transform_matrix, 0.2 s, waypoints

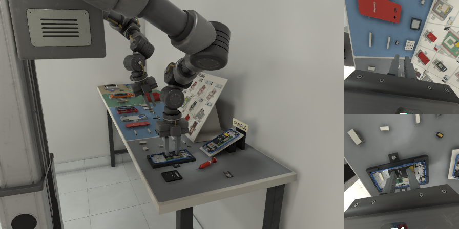R 351 59 24, 0 0 -100, 100 7 0, 30. L 336 347 134, 34 5 -94, 94 6 35, 15. Base. Camera 106 -773 430, 27 92 -29, 96 -28 0
right matrix: -0.071 0.997 0.004 0.351 0.998 0.071 0.002 0.059 0.001 0.004 -1.000 0.024; gripper: 0.030
left matrix: -0.071 0.937 0.343 0.336 0.997 0.057 0.053 0.347 0.030 0.346 -0.938 0.134; gripper: 0.015
base: 0.000 0.000 0.000

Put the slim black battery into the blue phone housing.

right matrix: -0.070 0.998 0.005 0.352 0.998 0.070 0.002 0.058 0.002 0.005 -1.000 0.020
left matrix: -0.071 0.937 0.341 0.338 0.997 0.057 0.052 0.348 0.030 0.344 -0.939 0.133
